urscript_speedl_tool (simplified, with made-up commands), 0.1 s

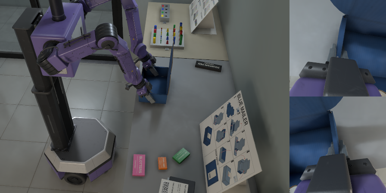R 64 1149 1115, 55 83 -7, -10 -2 -99, 15. L 90 1149 1349, 53 84 -3, -11 3 -99, 15. Base. Camera 1175, 1 71 70, 100 -2 0

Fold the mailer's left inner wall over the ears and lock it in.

right: speedl(in_tool([0.000, 0.000, 0.000, 0.00, 0.00, 0.00]), a=5)
right: rq_move(217)
left: speedl(in_tool([-0.004, 0.001, 0.010, 0.00, 0.00, 0.00]), a=5)
left: rq_move(224)
set_base([0.000, 0.000, 0.00])
